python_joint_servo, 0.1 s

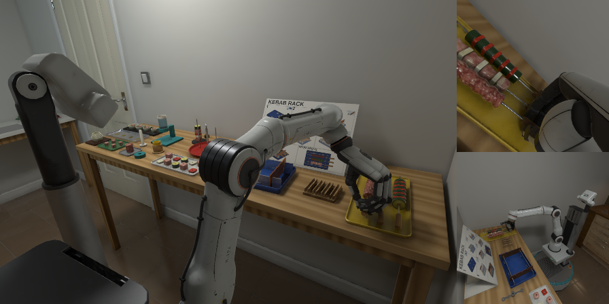R joints 14 11 86 -69 98 47, 550 -263 41, -13 -1 -99, 1 -100 1, 9, tips 24 56 174, 32 86 180, 6 86 180, -16 65 162, -29 59 138. Torso joints 228. Base. Camera -237 -270 529, 79 49 -38, 50 -86 -7
arm.servo_j([0.248, 0.188, 1.493, -1.197, 1.717, 0.827])
arm.gripper.move(0.009)
arm.move_thumb(0.024, 0.056, 0.174)
arm.move_index(0.032, 0.086, 0.180)
arm.move_middle(0.006, 0.086, 0.180)
arm.move_ring(-0.016, 0.065, 0.162)
arm.move_little(-0.029, 0.059, 0.138)
torso.move(0.228)
base.move(0.000, 0.000, 0.000)

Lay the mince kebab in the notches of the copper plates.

arm.servo_j([0.220, 0.178, 1.424, -1.279, 1.809, 0.769])
arm.gripper.move(0.000)
arm.move_thumb(0.029, 0.090, 0.157)
arm.move_index(0.030, 0.066, 0.172)
arm.move_middle(0.006, 0.071, 0.173)
arm.move_little(-0.030, 0.059, 0.138)
